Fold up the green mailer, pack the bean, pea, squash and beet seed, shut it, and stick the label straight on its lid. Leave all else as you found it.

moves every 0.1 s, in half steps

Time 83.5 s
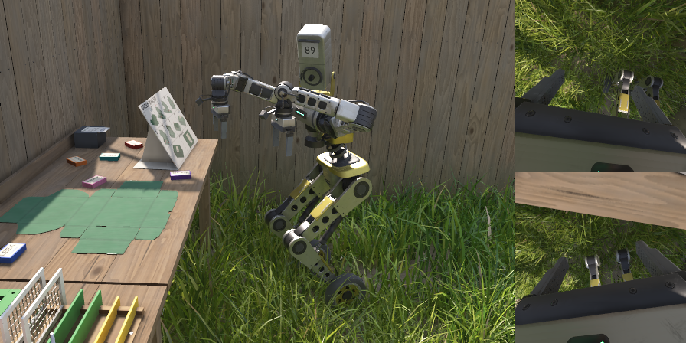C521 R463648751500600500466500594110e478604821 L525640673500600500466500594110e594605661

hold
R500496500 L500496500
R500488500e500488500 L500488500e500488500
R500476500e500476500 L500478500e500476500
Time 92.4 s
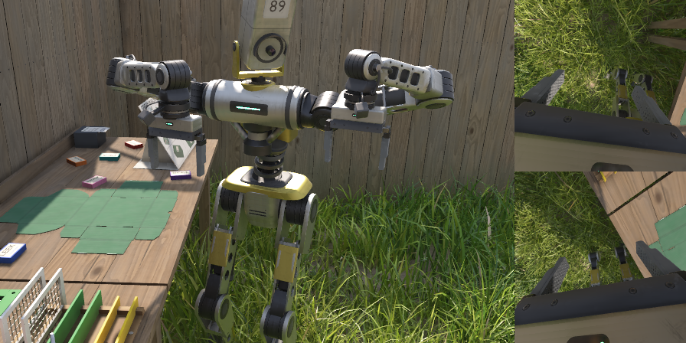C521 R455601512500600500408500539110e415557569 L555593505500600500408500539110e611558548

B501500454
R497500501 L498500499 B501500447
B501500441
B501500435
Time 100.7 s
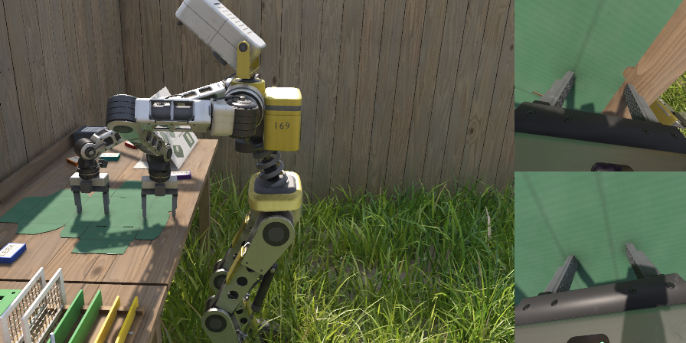C521 R368678614500600500600500498079e424601653 L424677609494600500597506522082e416579552

L484506501
L480504500
L478502500500500500497
L474500501
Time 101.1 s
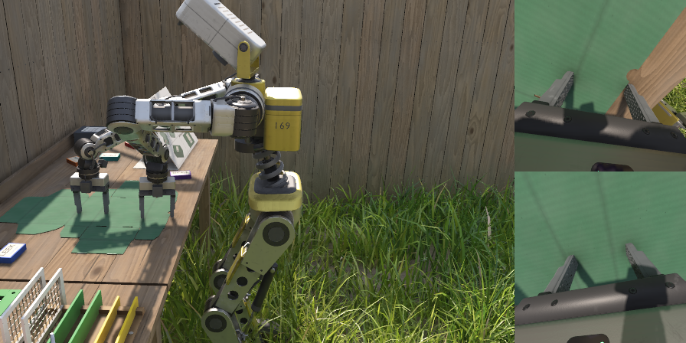C521 R368678614500600500600500498079e424601652 L422678609495600500598505521083e416579552

L476496500501498504497
L478490500
L480482500
L480478500
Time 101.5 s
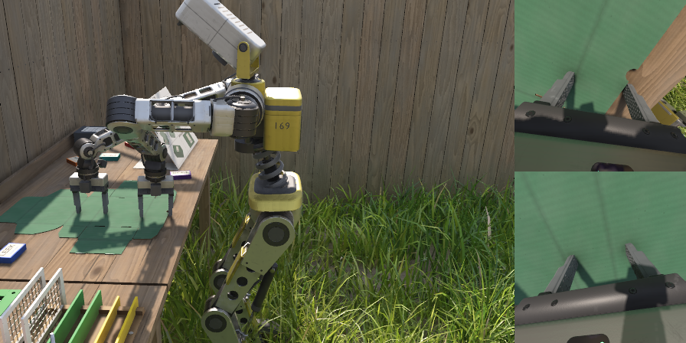C521 R367678614500600500600500498079e424601652 L421676609496600500598504521081e416578551

L478474500
L473470499
L469466499
L471470499
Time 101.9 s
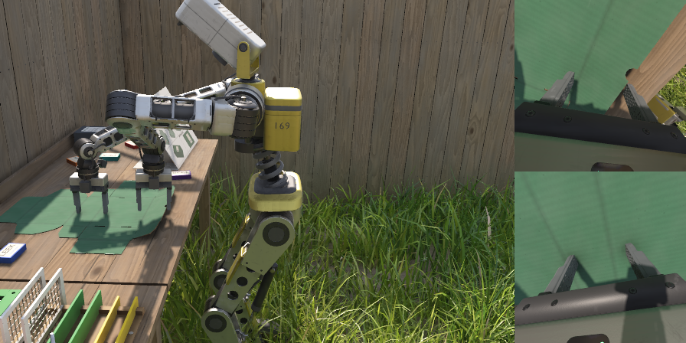C521 R367678614500600500600500498079e424601652 L420670609496600500598504521081e417575549

L488494500499498506500
L508520499499498508500
L528534499501498506500
L528534499501498506500
